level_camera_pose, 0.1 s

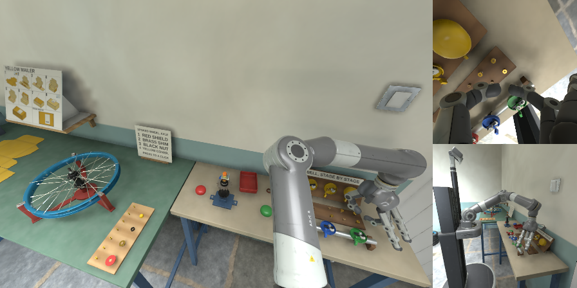R 585 660 366, 3 100 -8, 44 -9 -89, 13, tips 0 -19 158, 30 125 156, 0 17 160, -30 125 157. Base. Camera 735, 0 62 78, 100 0 0
R646665341503600492544491411013t500500500i500500500m500500500r500500500 B500500500

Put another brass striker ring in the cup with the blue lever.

R650669342505600492548491413012
